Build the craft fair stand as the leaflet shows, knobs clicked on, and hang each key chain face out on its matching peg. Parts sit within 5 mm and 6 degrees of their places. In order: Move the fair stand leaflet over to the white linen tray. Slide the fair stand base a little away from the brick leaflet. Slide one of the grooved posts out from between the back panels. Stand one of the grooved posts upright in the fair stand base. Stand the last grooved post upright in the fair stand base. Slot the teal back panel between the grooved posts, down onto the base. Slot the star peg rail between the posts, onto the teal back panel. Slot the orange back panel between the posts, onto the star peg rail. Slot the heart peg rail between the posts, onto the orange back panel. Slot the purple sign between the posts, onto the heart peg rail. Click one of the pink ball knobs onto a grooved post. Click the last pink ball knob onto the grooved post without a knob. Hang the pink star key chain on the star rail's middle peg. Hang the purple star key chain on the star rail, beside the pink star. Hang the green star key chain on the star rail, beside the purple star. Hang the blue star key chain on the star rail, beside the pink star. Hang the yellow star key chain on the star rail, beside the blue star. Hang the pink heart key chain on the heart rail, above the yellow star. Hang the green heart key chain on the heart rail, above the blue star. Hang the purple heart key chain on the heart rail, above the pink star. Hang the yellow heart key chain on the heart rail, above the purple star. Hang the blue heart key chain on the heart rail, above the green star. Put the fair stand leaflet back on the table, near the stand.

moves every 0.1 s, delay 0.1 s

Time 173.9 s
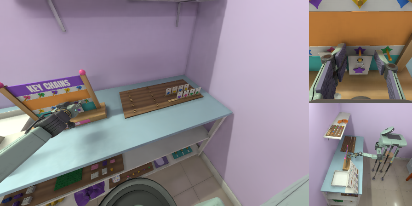C541 R383602362466536587593500536053e409564219 E479542

R501504498500497500500
R502507495500495500500
R503509495501494500500
R503509495501493500500
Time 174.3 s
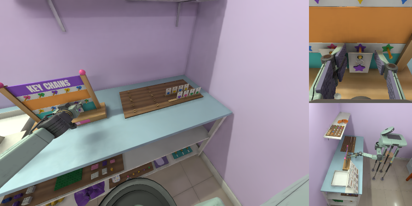C541 R384604361463536586592500540053e409567219 E479542

R504509495501494500500
R503507496500495501500
R502504497500497501500e498513500
hold
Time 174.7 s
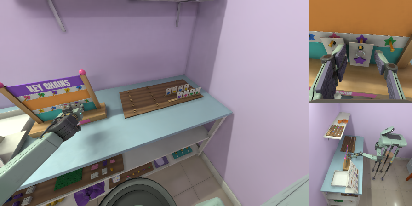C541 R385607358455534582588500548053e408575218 E479542

hold
R500501500500500499483
hold
hold
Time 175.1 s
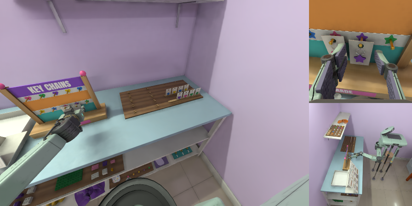C541 R385609358454534582587500549051e408579218 E479542

hold
hold
hold
R500500501
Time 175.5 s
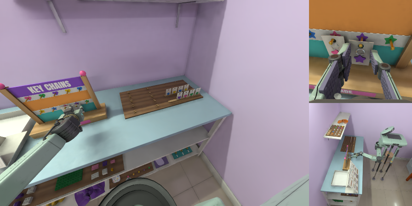C541 R385609358454534582587500549036e408579218 E479542

R498500504
R497500506
R497500507
R497500507
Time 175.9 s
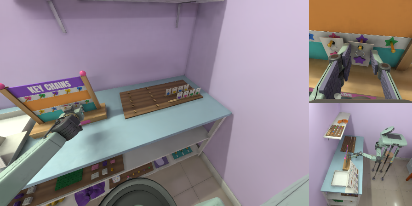C541 R384609360454534582587500549036e407579219 E479542

hold
hold
R500500500
hold
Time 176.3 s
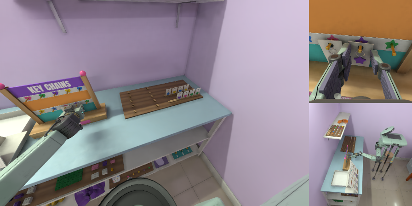C541 R384609361454534582587500549036e407579221 E479542

R501500498
R506498486
R513497474500500500517
R524495468
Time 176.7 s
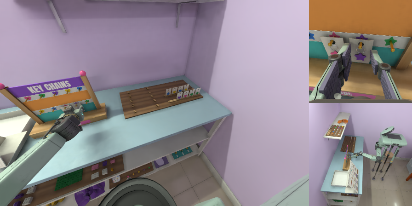C541 R386609357454534582587500549036e408579219 E479542

R535495472
R547496489500501500500
R557496506
R559497517500501500500
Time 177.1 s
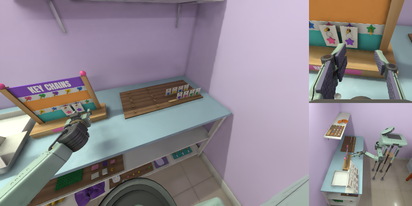C541 R403607349455534582588500548053e411579209 E479542

R562498522500502500500
R560498523500502500500
R560497522
R562497523500502500500
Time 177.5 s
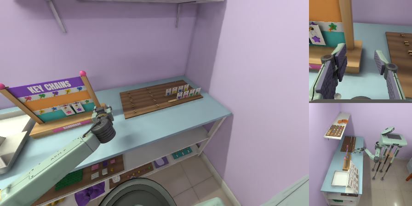C541 R429606358457534583589500546053e405582228 E479542

R562498523
R560498522500502500500
R561498522
R560498522499501500500e524474580
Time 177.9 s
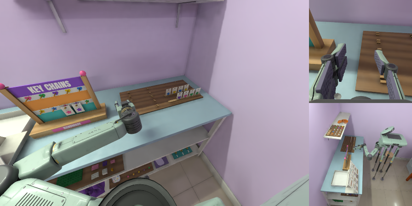C541 R456604367459534584590500544053e405583261 E479542

R561498522499502500500e535447577
R560497522e543440569
R560497521500502500500e554448562
R561496522e553469555
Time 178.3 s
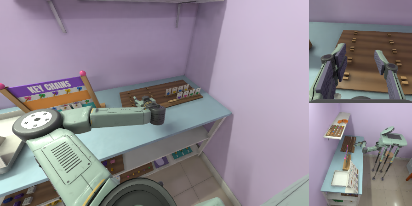C541 R486603378460534585591500542053e426560301 E479542

R560497521500502500500e553483547
R560498521e555487541
R561496522500502500500
R560497522
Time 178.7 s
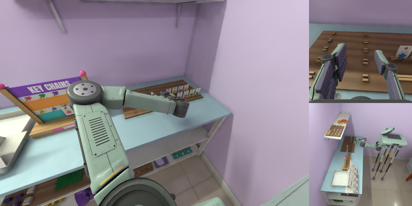C541 R509602387462534586591500541053e444554316 E479542

R561498522499503499500
R560498521e554497520
R560497521500502500500e557495516
R560497521501503500500
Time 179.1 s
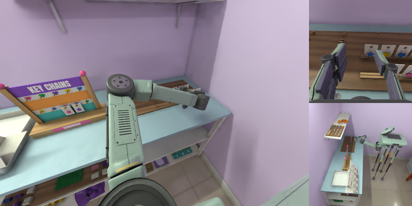C541 R536601396464535586592500539053e469555328 E479542

R560498521
R560498522500502500500
R559498522500503500500
R559501523
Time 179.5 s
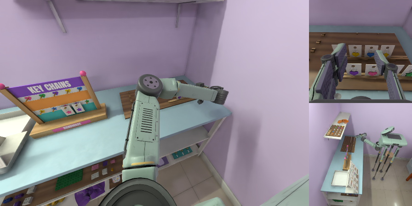C541 R562600406465534587593500537053e494557333 E479542

R557505524500503500500
R551513525
R544520525
R530521520
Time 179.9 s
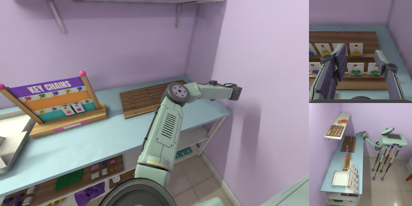C541 R586603416467535588594500535053e520565330 E479542

R519517514
R508509508
hold
hold
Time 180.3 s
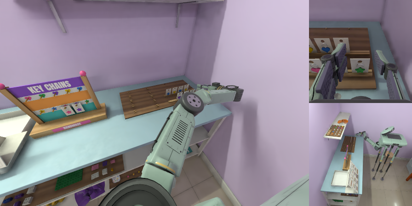C541 R594609421468534588594500535053e534573326 E479542

hold
hold
hold
R499510503
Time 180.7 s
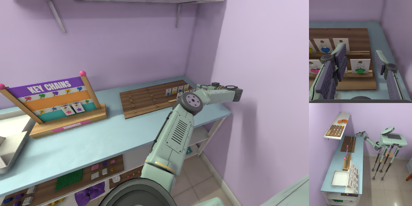C541 R593609421468534588594500534053e533573326 E479542

R498518506
R498517506
R498510505
R498505504
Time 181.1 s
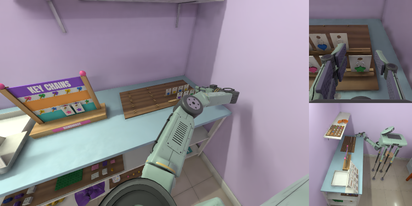C541 R593615423468534588594500534053e534576326 E479542

R498503504
R499502503
hold
hold
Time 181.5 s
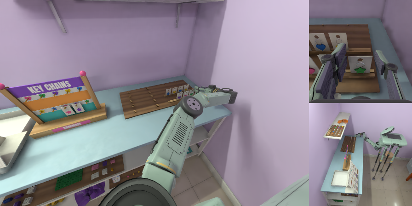C541 R592616424468534588594500534052e535578326 E479542

R500500500500500500490
hold
hold
hold
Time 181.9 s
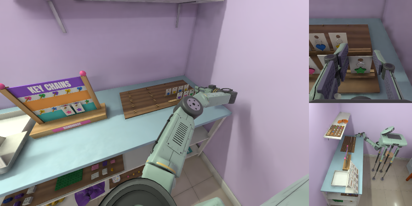C541 R592616424468534588594500534046e535578326 E479542

hold
R500500500500500500496
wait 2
R500493500
R500484500
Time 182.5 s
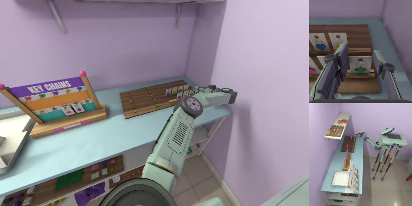C541 R592616424468534588594500534045e535578326 E479542

R500472500
R499463500e494483501
R496456499e491480502
R490456497
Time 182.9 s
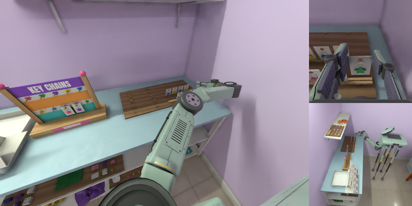C541 R592603424468534588594500534045e533572326 E479542

R476467490
R460483484
R447492481
R441496478499498500500
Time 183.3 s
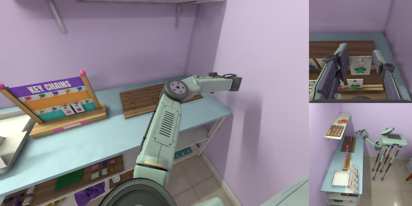C541 R579590419469534589594500533045e519561330 E479542

R439498477
R438498476e436485497
R437498476
R437498476
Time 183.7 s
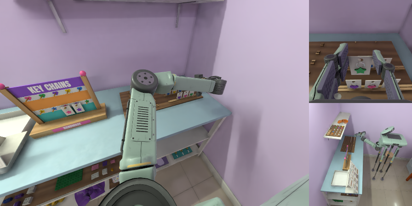C541 R553589409468534588594500534045e490552331 E479542

R439499477
R439499477499499500500e443490478
R438500477e443494474
R439501477499498499500e442506473
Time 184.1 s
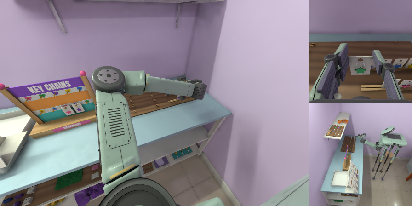C541 R523588397468535588594500534045e457545320 E479542

R438501476e441510468
R439502476e445504461
R439503477e449498453
R439504476e453500448
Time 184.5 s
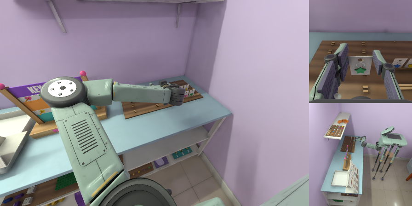C541 R500588388467535588594500535045e438547308 E479542

R438506476499499500500e455503442
R440506477e460505439
R439507476
R440507476
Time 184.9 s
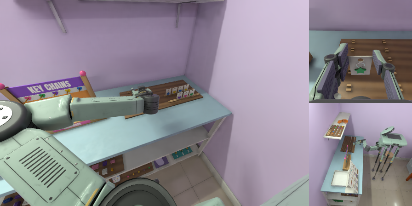C541 R473590377467536587593500536045e419548283 E479542

R439508476
R441509477
R441509477499499500500
R440509476
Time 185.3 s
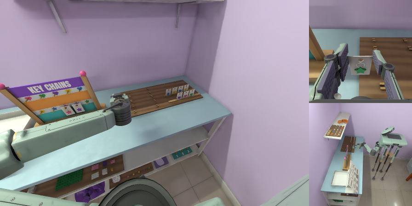C541 R446594367467536587593500536045e408552252 E479542

R441509476
R441510477e507515441
R441510480e507524450
R442509485e507519463
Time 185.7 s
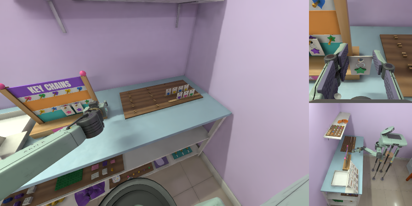C541 R417598356466537587593500536045e410560218 E479542

R450509500
R462509516
R475507524
R486504522500499500500
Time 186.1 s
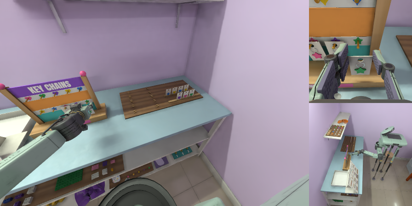C541 R400602359466537587593500536045e410563216 E479542

R495501513
hold
R501500501
hold
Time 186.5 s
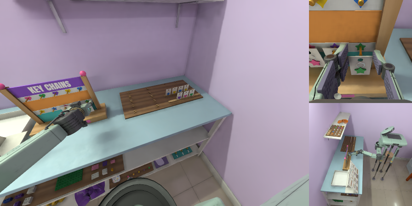C541 R398603364466537586593500537045e408564222 E479542

R500500501
R498500505
R497501509501500500500
R497502509
R498503506500499500510
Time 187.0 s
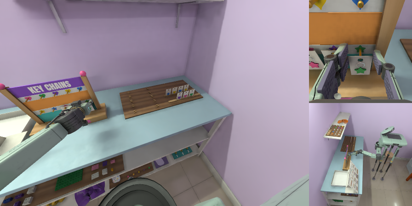C541 R397603366466536587593500537045e407565225 E479542

R499502503500499501507
R499500501
hold
R500500499
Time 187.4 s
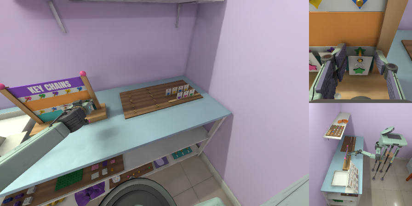C541 R396604367465536586593500538053e407566226 E479542

R502504498500498500500
R503508496501495500500
R503509495501494500500
R503508494501494500500
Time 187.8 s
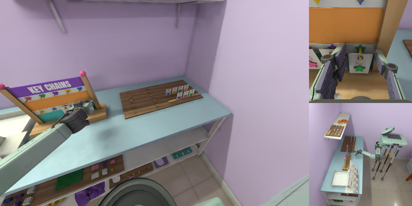C541 R397605366462535585591500541053e406570226 E479542

R504509494501494500500
R503508496500495500500
R502504498
R501501499500499500500
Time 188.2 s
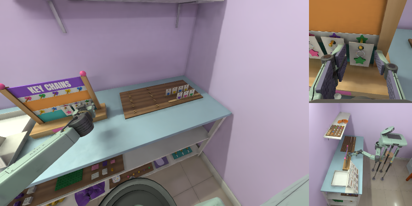C541 R398609364454535582587500549053e406576226 E479542

hold
R500500500500500500483
hold
hold
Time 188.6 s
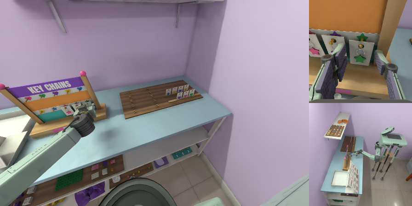C541 R398609364454535582587500549050e406576226 E479542

hold
hold
hold
R499500501
R498500504
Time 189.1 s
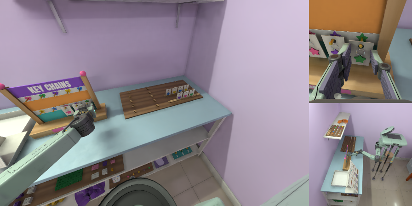C541 R398609364454535582587500549036e406576226 E479542

R498500506
R498500507
R497500507
hold
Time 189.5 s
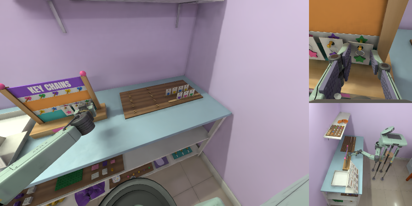C541 R398609366454535582587500549036e405576229 E479542

hold
hold
hold
hold
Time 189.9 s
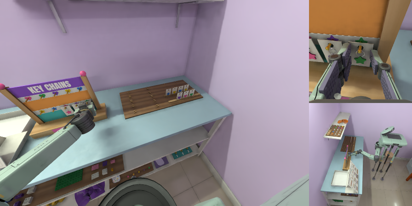C541 R397609367454535582587500549036e405576230 E479542

hold
R499500500
hold
hold
hold
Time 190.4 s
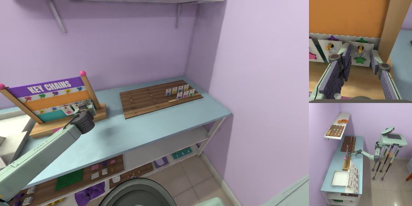C541 R397609367454535582587500549036e405576230 E479542

hold
hold
R506499486
R513497473500500500517
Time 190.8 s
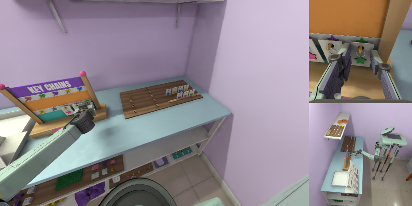C541 R397609366454535582587500549036e405576229 E479542

R523494469
R534494474500501500500
R544495493500502500500
R552495512500502500500
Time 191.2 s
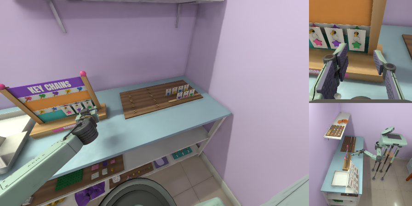C541 R409607354454534582587500549052e407575219 E479542

R556495525500502500500
R558494530500502500500
R557495530500502500500
R557495529500503500500
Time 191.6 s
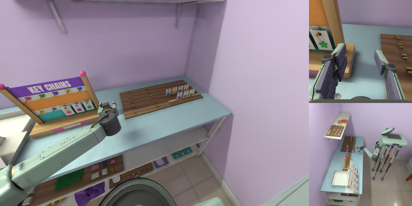C541 R437604367457534584589500545053e404576247 E479542

R556495530500503500500
R556494530500502500500
R557494530500502500500
R556495529500502500500
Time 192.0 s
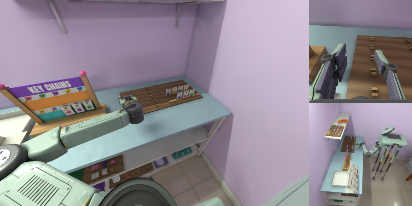C541 R458602378460534585591500542053e407575271 E479542

R558495530500503500500
R556495529500503500500e537486556
R555495529500503500500e543468550
R556494529500503500500e546472546
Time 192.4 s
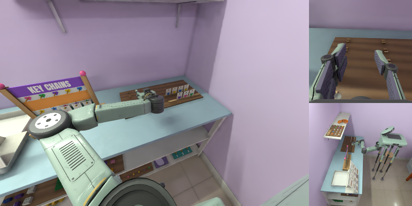C541 R483600391463534586592500539053e422571298 E479542

R557494529500503500500e548482542
R556496529e550483537
R556498530500503500500e551490533
R555501530e548502529
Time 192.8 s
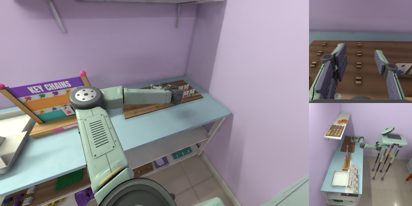C541 R508598404465534587593500537053e443561317 E479542

R550511530500502499500e546512526
R543520528500502499500e544510521
R531521522e534502513
R519516514e522500507
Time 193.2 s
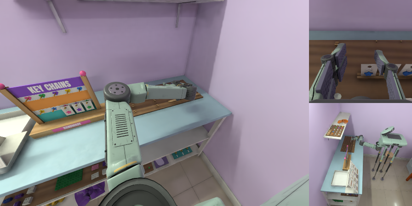C541 R529603416468535588594500535053e464563329 E479542

R507509507e509502503
R500504502
hold
hold
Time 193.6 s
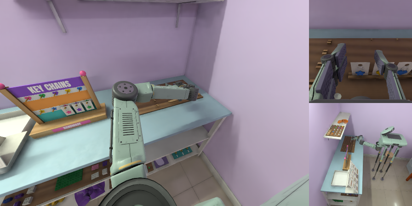C541 R532606419468534588594500534053e471563331 E479542

R499513502
R498524504
R498523506
R498515505e503502501
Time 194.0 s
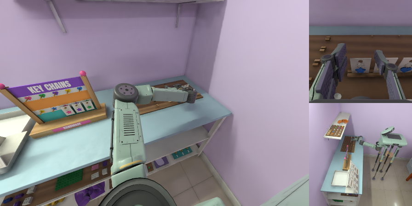C541 R531613420468535588594500534053e471566331 E479542

R498508504e504494500
R498504504500501500500e503494500
R499503503e502496500
Re501498500
